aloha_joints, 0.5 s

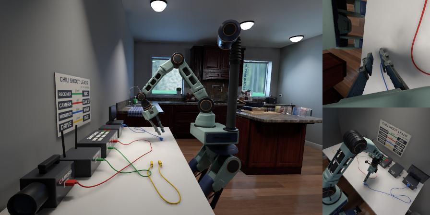R joints 22 29 15 113 -11 68 -112, 329 -71 74, -50 1 -87, 80 38 -45, 22. Torso joints 317. Base. Camera 474 1039 352, -13 -99 -10, -99 13 2
[0.381, 0.512, 0.261, 1.981, -0.191, 1.192, -1.960, 0.16, 0.317, 0.000, 0.000, 0.000]

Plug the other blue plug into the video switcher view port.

[0.359, 0.611, 0.227, 1.951, -0.201, 1.110, -1.940, 0.16, 0.317, 0.000, 0.000, 0.000]
